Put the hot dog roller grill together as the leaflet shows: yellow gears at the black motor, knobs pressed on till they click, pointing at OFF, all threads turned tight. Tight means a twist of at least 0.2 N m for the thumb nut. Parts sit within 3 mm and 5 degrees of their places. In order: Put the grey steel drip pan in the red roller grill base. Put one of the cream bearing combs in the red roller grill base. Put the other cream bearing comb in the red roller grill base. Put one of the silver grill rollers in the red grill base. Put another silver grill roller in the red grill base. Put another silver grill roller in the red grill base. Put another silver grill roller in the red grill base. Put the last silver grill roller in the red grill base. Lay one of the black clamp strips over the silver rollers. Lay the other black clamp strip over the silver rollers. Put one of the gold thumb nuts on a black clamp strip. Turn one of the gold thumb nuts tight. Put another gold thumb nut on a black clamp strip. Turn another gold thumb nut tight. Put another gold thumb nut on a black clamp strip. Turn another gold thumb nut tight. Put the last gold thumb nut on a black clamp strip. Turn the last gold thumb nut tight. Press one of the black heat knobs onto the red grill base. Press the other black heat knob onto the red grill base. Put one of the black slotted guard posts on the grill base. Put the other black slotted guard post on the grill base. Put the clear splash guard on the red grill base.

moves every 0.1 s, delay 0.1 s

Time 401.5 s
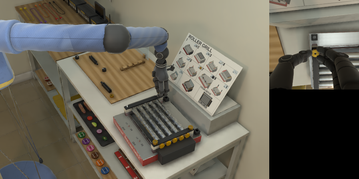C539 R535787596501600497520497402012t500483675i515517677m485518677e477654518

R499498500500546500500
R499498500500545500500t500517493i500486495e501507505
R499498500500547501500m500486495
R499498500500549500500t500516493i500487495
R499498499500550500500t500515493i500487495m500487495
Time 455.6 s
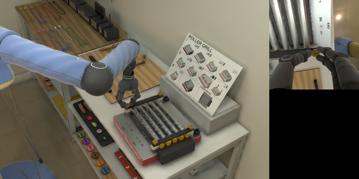C539 R489787571497600499401497485012t500483675i515517677m485517677e462669474

R498498499501548500500
R498498499500548500500i500490497e497501495
R498498500500548501500
R498498500500547500500
R497498500500547500500t500513495m500489496
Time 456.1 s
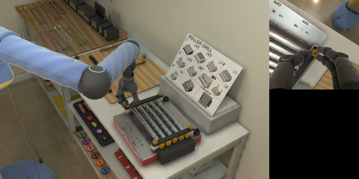C539 R489787570498600502427497568012t500483675i515517677m485517677e460670471

R497498500500548500500e497502495
R497498500500548500500
R497498501500548500500t500513495i500492497m500490497
R497498501501547500500t500512495e498502497
R498498501501546500500i500493497m500491497
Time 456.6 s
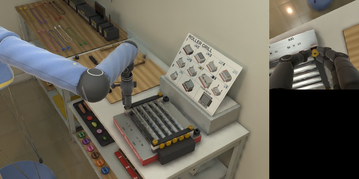C539 R488787570501600503507497600012t500482676i515516677m485517678e459671469

R498498501500546500500
R497498501500546500500t500511496m500492497e500501500
R498498501500546500500
R498498501500546500500
R498498502500546500500i500494498
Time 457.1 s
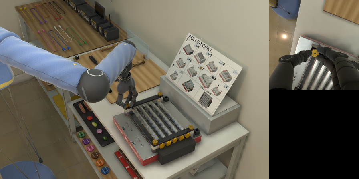C539 R487787570503600501581497559012t500482676i515516677m485517678e460673469

R498499502501545500500e501501502
R498498502501545500500
R498498501500536500500
R499499501500517500500
R499498501500504500500
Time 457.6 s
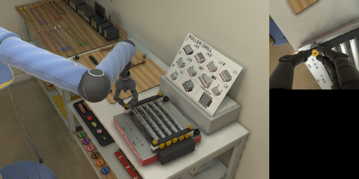C539 R487787571503600500600497496012t500482676i515517677m485517678e460673471

hold
Rt500508497i500495499m500494498
R499498500500500501500t500504498i500498499m500497499
R499498500500500502500t500501500i500499500m500499500
R499498500500496503500t500499500i500501500m500501500
R499498500500491502500t500498500i500503500m500503500
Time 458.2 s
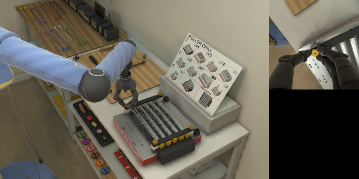C539 R487787571501600500600499497014t500481676i515517677m485518678e461673471

R499498500500480500500t500497500i500504500m500504500
R498498499500466499500t500495500i500506500m500507500e500497500
R498498499500456499500t500494500m500506500
R499498499500453500500t500496500m500504500
R499498499500452500500m500501500
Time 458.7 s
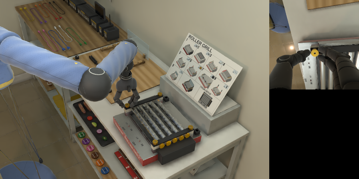C539 R487787570500600500586500551027t500474676i515523678m485525678e460672471

R499499500500452500500e500499500
R499499500500453499500i500501500
R500498500500453499500
R500498499500452500500e501498502
R500498500500452500500
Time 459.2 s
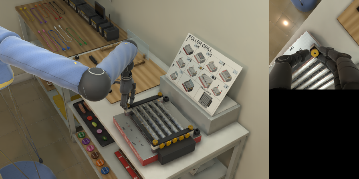C539 R488787570500600500513500599029t500473676i515525678m485525678e461671471

R500498501500453499500
R499499500500453499500
R499498501499453499500e502497503
R499498501499453499500
R500498502500452500500
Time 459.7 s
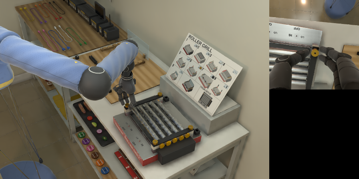C539 R489787570501600500431500572029t500473676i515525678m485525678e461670472

R499499501500452500500
R499498501500453500500e501496501
R498498501500453499500
R499498502500453499500
R498498501500452500500
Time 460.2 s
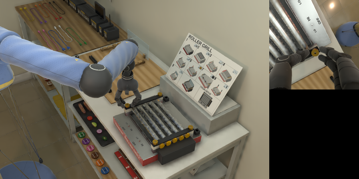C539 R489787571500600500400500491029t500473676i515525678m485525678e462669473

R498498501500452500500e501498502
R498499501500453499500
R498499502500453499500
R497498501500453500500
R497497501500453500500e500497500
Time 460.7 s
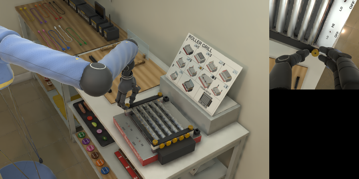C539 R489787572500600500445500416029t500473676i515525678m485525678e462668473

R497498501500452499500
R497499501500452499500
R497499500500453500500e500497499
R498498500500453500500
R498497500500452500500
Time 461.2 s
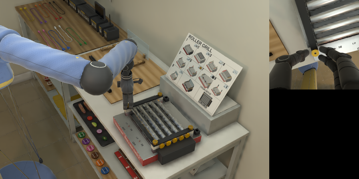C539 R488787572500600500531500405029t500473676i515525678m485525678e462667474

R497498499500452500500
R497499499500453500500e500497500
R497498499500460499500
R498498500500478499500
R498499500500494500500
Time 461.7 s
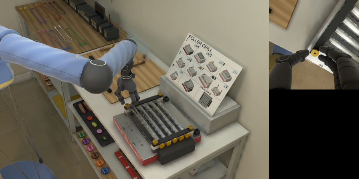C539 R487787571501600500590500457029t500473676i515525678m485525678e462665473

hold
hold
R498499500499501498500t500505500i500496500m500495500
R498499501499501497500
Ri500496500m500495500
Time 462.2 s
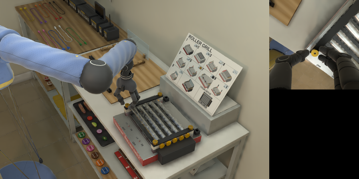C539 R487787571502600499591498458025t500475676i515523678m485523678e462665474

Rt500505500i500496500m500495500
R498498500500504500500t500505500i500496500m500495500
R498498500500510500500i500496500m500500499
R499499501500525500500t500503498i500498499m500496498
R499499501499540500500t500510495i500493497m500490496
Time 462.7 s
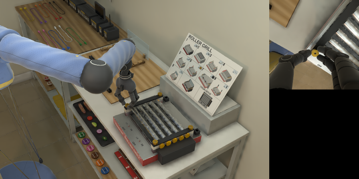C539 R487787571503600499585497447017t500480677i515519678m485520678e463666474

R500499501499547500500t500512495i500492497m500488496e503501505
R500498501500548500500t500514495i500491497m500487496
R500498501500548500500t500517493i500488496m500485495
R500498500500548500500i500489496
R500498500500548500500i500489496e500502500
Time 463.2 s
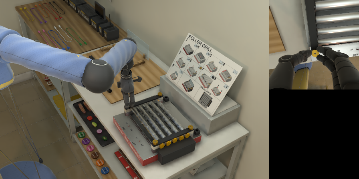C539 R488787572500600497514497401013t500482676i515517677m485519678e463667476

R500498500500548500500
R499498500500547500500t500515494i500490497m500487495
R499498499500548500500t500514494i500491497
R499498499500550500500e499501498
R499498499500549500500m500487496
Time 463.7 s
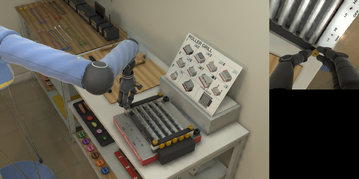C539 R489787571498600498430497428013t500482676i515517677m485518678e463668475

R499498499500548500500
R498498499500548500500t500513495m500488496
R498498499500548500500i500492497e497503495
R498498500500548500500
R498498500500548500500
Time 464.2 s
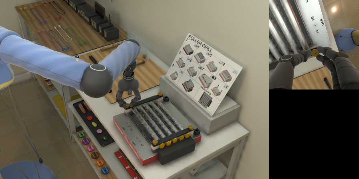C539 R489787571497600500401497511014t500482676i515517677m485518678e461670472

R498498500500548500500t500512495m500489496e496502493
R498498500500548500500
R498498500500547500500
R498498500501547500500i500493497e497502495
R497498500501548500500
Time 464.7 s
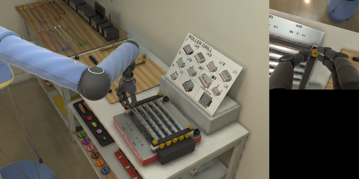C539 R488787570499600502447497585014t500481676i515517677m485518678e460671470

R497498501500548500500
R498498501500547500500
R498498501500546500500e499499498
R498498501500546500500t500514495i500492498m500488496
R498498501500546500500
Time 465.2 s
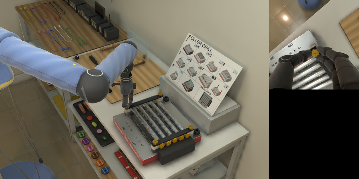C539 R488787570501600503532497595014t500481676i515517677m485518678e459672469

R498498501501546500500
R498498502501546500500
R498498502500546500500t500513495i500493497m500489496e502500503
R498498502500545500500
R498499502500545500500t500511496i500494498m500490497
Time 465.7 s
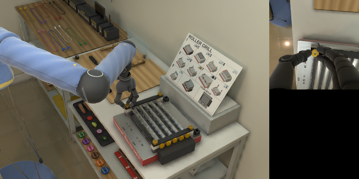C539 R487787571503600501593497536014t500481676i515517677m485518678e460673470

R499499501500536500500i500495498
R499498501500518500500
Rm500491496
Rt500509497i500496499m500492497
Rt500507497i500497499m500493497
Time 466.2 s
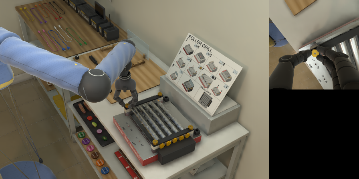C539 R487787571503600500600497496014t500481676i515517678m485518678e460674471

R499498500500499501500t500504499i500499500m500497499
R499497500500499502500t500501500i500499500m500500501
R499497500500497502500t500499500i500501500m500501500
R499498500500492502500t500498500i500503500m500503500
R498498499500480501500t500497499i500504499m500504499
R498498499500465500500t500495500i500506500m500506500e500497500
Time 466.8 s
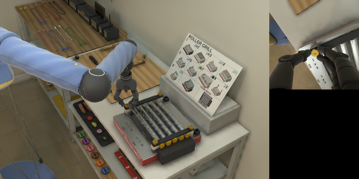C539 R487787571500600500600500502018t500479677i515519678m485520679e461673471

R499498499500456499500m500504500
R499498500500453499500t500497500
R498499499500453500500
R499499499500452500500e500498500
R500499499500452499500
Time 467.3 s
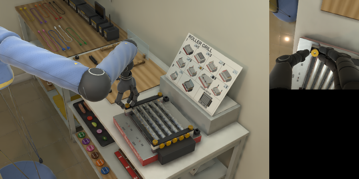C539 R488787570500600500562500578028t500474677i515524678m485525678e460672471

R500498500500453499500
R500498500500453500500
R500498501500452500500e501497501
R500498501500452499500
R499498501500453499500
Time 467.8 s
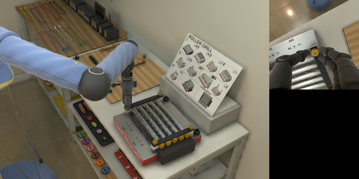C539 R488787570500600500477500597028t500474677i515524678m485525678e461671471

R499498500499453499500
R499498500499453500500e501496501
R499498501500452500500
R500499502500452500500
R499499501500453499500
